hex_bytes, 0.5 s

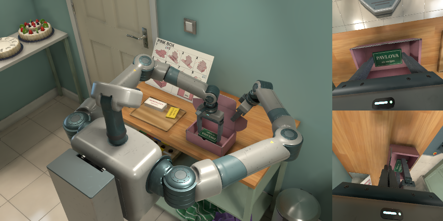R 277 1146 1286, -37 88 28, -62 -1 -79, 3. L 157 1243 1276, -1 100 0, -79 0 61, 104. Base. Camera 1301, -3 64 77, 100 5 0

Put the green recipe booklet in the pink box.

800800800800800800FFF803801919800800800372800800800
